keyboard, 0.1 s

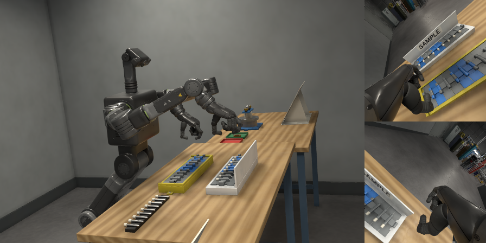R 133 348 1514, 0 100 0, 98 0 -19, 21, tips 17 22 106, 17 73 107, 6 44 74, -10 40 66, -22 39 60. L -2 443 1911, -2 100 0, -91 -2 41, 22, tips 17 -22 107, 17 -73 108, 6 -44 74, -10 -40 66, -21 -39 59. Base. Camera 580, -2 18 98, 99 11 0

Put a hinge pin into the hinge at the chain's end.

R> s1 L> s1 B -8 -22 -0.1
